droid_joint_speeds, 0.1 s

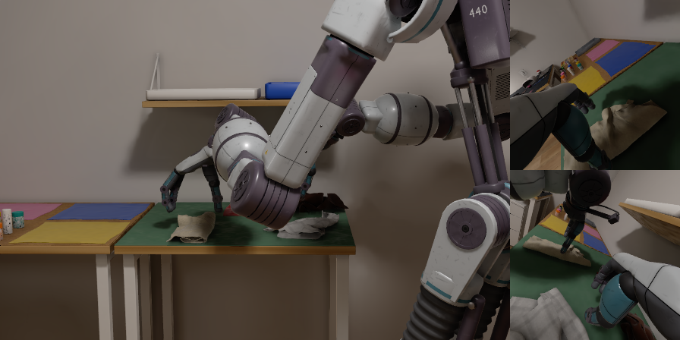R joints 37 48 -56 126 10 -64 53, 550 -104 865, 17 4 -98, 94 29 18, 45, tips 21 25 154, 30 90 155, 6 90 154. L joints 37 16 -35 99 -9 -95 67, 697 121 831, 2 0 -100, -81 -58 -2, 108, tips 21 6 153, 30 -122 155, 6 -122 154. Torso joints 540. Base. Camera -784 1398 1202, 69 -71 -14, -72 -70 -1

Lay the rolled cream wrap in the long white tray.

[0.00, 0.00, 0.00, 0.00, 0.00, -0.01, 0.00, 0.63, 0.000, 0.000, 0.000, 0.000, 0.000, 0.000, 0.000, 0.000, 0.000, 0.02, -0.14, 0.04, -0.13, -0.14, -0.17, 0.20, 0.10, 0.000, 0.000, 0.000, 0.000, 0.000, 0.000, 0.000, 0.000, 0.000, 0.000, 0.000, 0.000, 0.00]
